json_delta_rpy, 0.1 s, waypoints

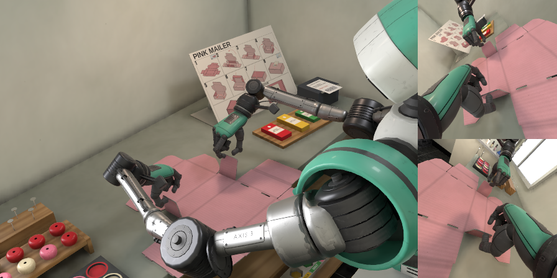R 603 -115 70, 3 18 -98, 17 97 18, 13, tips 17 27 107, 17 66 108, 6 43 74, -10 41 64, -22 39 57. L 602 125 67, 2 -17 -99, -17 97 -17, 13, tips 18 -27 106, 17 -66 107, 6 -43 72, -10 -41 64, -22 -40 57. Base. Camera -194 723 808, 62 -60 -50, -73 -68 -9

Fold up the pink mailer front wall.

{"right": {"position": {"x": -18.6, "y": -6.4, "z": 44.0}, "rotation": {"roll": 0.3, "pitch": 0.1, "yaw": 0.1}, "grip": 0.27, "thumb": {"thumb_x": -1.0, "thumb_y": -8.9, "thumb_z": 0.5}, "index": {"index_x": -1.0, "index_y": 8.8, "index_z": 0.0}, "middle": {"middle_x": 0.0, "middle_y": 0.4, "middle_z": -0.4}, "ring": {"ring_x": 0.0, "ring_y": -0.1, "ring_z": 1.8}, "little": {"little_x": 0.0, "little_y": 0.0, "little_z": 1.8}}, "left": {"position": {"x": -19.6, "y": 6.3, "z": 44.0}, "rotation": {"roll": -0.3, "pitch": 0.1, "yaw": 0.6}, "grip": 0.27, "thumb": {"thumb_x": -1.1, "thumb_y": 8.5, "thumb_z": 0.0}, "index": {"index_x": -1.0, "index_y": -8.7, "index_z": 0.0}, "middle": {"middle_x": 0.0, "middle_y": -0.1, "middle_z": 1.9}, "ring": {"ring_x": 0.0, "ring_y": 0.1, "ring_z": 1.9}, "little": {"little_x": -0.1, "little_y": -0.1, "little_z": 1.6}}, "base": {"forward": 0.4, "left": 0.0, "turn_left": 0.0}}
